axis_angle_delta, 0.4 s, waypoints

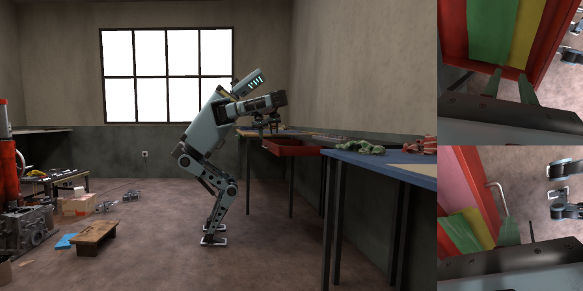R 354 -72 807, 14 -1 -99, -99 2 -14, 0. L 497 146 832, 9 -1 -100, -100 0 -9, 34. Base. Camera 72 -1652 921, -2 99 -11, 100 2 0

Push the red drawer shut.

right position: -1.6 -0.1 -3.9; rotation: -0.24 -0.97 -0.01 2.0; gripper: 0.0
left position: 0.0 0.0 0.1; rotation: -0.09 -0.99 -0.08 0.2
